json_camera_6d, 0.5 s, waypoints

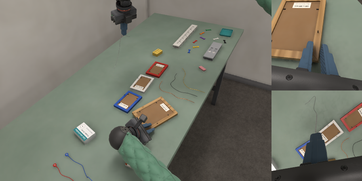R -58 -285 1027, -4 61 79, 83 -41 37, 0. L 65 167 941, 58 -4 82, 53 77 -34, 15. Camera 785, -7 -74 -67
{"right": {"position": [-0.058, -0.285, 1.027], "rotation": [-0.551, -0.675, 0.491, 0.833, -0.414, 0.367], "gripper": 0.000}, "left": {"position": [0.065, 0.167, 0.941], "rotation": [0.620, -0.631, -0.466, 0.533, 0.775, -0.340], "gripper": 0.015}}

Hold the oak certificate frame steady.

{"right": {"position": [-0.058, -0.285, 1.027], "rotation": [-0.551, -0.675, 0.491, 0.833, -0.414, 0.366], "gripper": 0.000}, "left": {"position": [0.066, 0.172, 0.946], "rotation": [0.624, -0.632, -0.460, 0.532, 0.775, -0.342], "gripper": 0.000}}
